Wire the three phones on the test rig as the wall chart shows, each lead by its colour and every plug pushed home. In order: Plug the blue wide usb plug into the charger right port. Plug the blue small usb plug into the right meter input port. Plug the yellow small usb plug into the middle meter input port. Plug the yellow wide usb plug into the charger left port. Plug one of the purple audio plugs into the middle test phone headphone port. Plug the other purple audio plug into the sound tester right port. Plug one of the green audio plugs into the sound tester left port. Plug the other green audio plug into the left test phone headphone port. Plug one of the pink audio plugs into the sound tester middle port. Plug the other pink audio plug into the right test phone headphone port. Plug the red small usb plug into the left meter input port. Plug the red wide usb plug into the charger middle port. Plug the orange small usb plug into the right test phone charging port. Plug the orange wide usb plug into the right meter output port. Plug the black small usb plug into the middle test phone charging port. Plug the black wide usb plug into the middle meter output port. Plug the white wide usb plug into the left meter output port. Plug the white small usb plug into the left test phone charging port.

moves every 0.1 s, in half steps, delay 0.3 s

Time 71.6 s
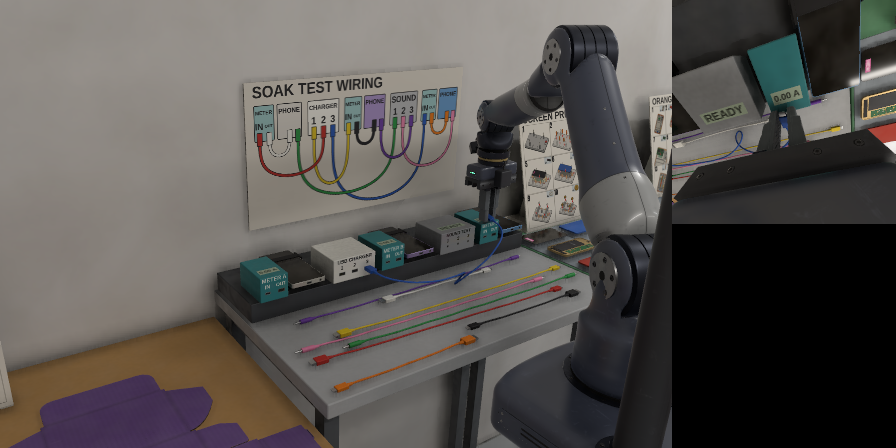C520 R586619584501600500584500554012e595522512

R500544500
R500528500
R501514498
R500504500
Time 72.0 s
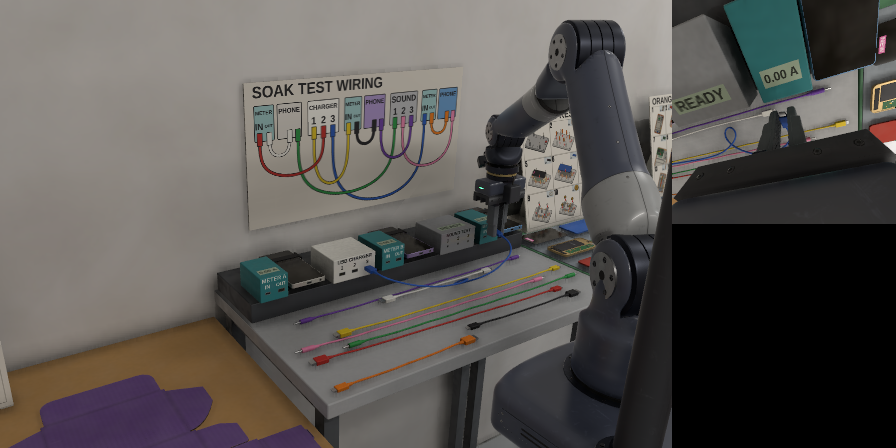C520 R589626579501600499584500554012e597520510

hold
hold
R501500498
hold
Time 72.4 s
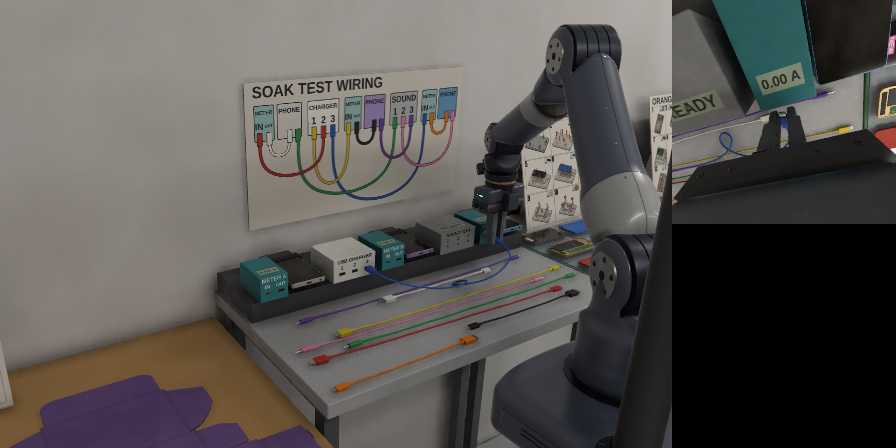C520 R589629579501600499584500554012e597522512

hold
R501498498
R502498494502504501500
R505498491502510501500
R512496485500524500500
R520496479500540500500
R523498476500552500500
